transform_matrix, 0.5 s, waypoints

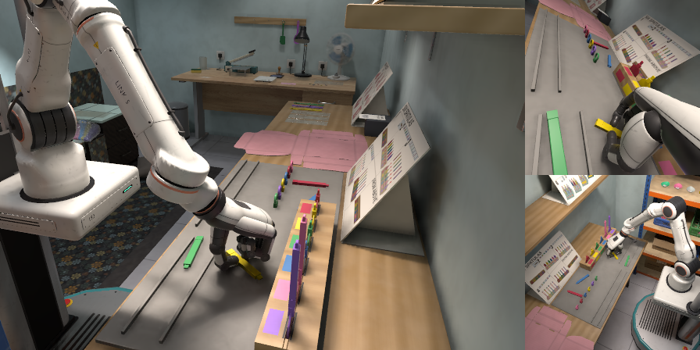R 575 -96 808, 0 0 -100, 69 72 0, 0, tips 25 51 154, 28 82 156, 9 62 93, -14 58 83, -30 58 75. Base. Camera 743 -712 1315, -18 89 -42, 98 21 3
matrix: -0.720 0.694 -0.003 0.575 0.694 0.720 0.004 -0.096 0.004 0.001 -1.000 0.808; gripper: 0.000; thumb: 0.025 0.051 0.154; index: 0.028 0.082 0.156; middle: 0.009 0.062 0.093; ring: -0.014 0.058 0.083; little: -0.030 0.058 0.075
base: 0.000 0.000 0.000

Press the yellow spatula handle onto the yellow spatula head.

matrix: -0.721 0.693 0.001 0.576 0.693 0.721 0.006 -0.095 0.003 0.004 -1.000 0.834; thumb: 0.026 0.067 0.146; index: 0.029 0.065 0.147; middle: 0.009 0.064 0.090; ring: -0.015 0.060 0.080; little: -0.030 0.060 0.072
